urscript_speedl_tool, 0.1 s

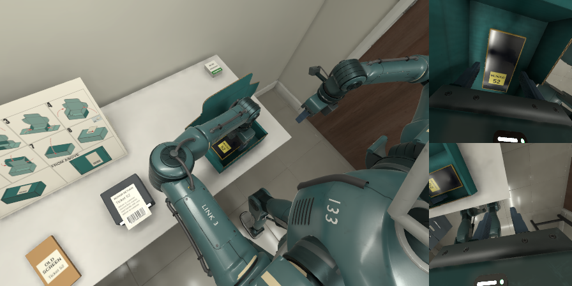R 388 569 370, -1 100 2, 82 0 58, 41. L 162 706 332, 0 100 1, 63 0 -78, 85. Base. Camera 750, 12 91 40, 99 -13 0

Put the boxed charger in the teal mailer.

speedl(in_tool([0.144, 0.089, -0.166, -0.06, 0.05, 0.15]), a=5) # right
rq_move(80) # right
speedl(in_tool([-0.001, 0.046, -0.190, 0.00, 0.00, 0.00]), a=5) # left
rq_move(58) # left
set_base([0.000, 0.000, 0.00])
